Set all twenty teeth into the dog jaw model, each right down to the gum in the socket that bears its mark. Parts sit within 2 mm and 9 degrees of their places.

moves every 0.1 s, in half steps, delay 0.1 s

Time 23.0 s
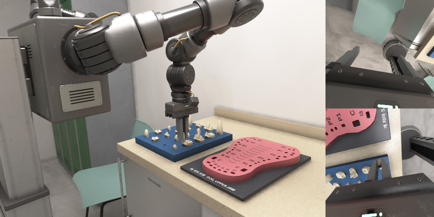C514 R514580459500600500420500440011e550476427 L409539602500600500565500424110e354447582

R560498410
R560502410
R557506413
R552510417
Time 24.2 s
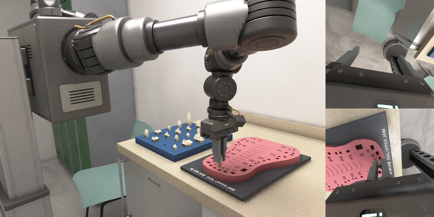C514 R537586424500600500420500440011e546492370 L409539602500600500565500424110e354447582

hold
R499502503
R499506503
R499514503
R498520501
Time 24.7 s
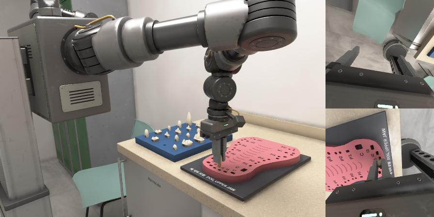C514 R537587425500600500420500440011e547492371 L409539602500600500565500424110e354447582

R499524498
R499524498
R500522500500500500500e503518501
R500516500e502520504
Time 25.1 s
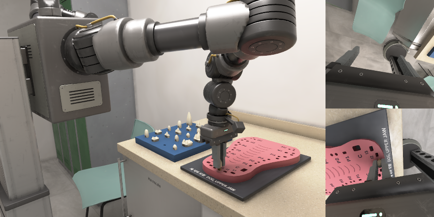C514 R537591425500600500420500440011e547494372 L409539602500600500565500424110e354447582

R500510500e501512502
Re499508498
hold
hold
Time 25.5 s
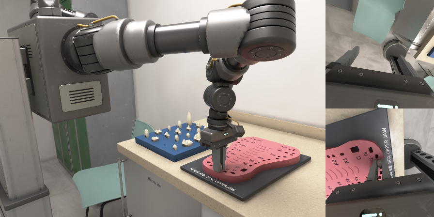C514 R537594425500600500420500440011e548497372 L409539602500600500565500424110e354447582

hold
R500500500500500500510
hold
hold
